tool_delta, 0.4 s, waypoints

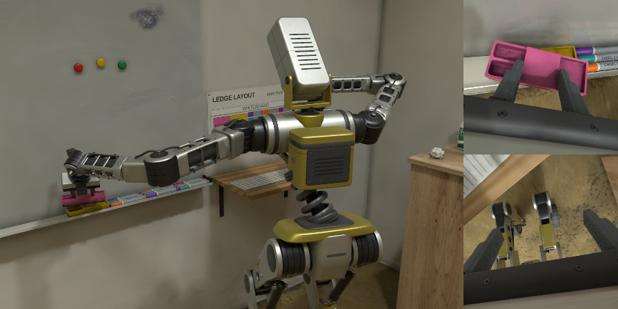R 313 424 1656, 0 100 0, 97 0 24, 110. L -498 530 1392, -21 71 67, 95 0 30, 47. Base. Camera 608, 0 28 96, 100 1 0

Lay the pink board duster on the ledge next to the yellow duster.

R500500500 L484405488520500481491 B500500500
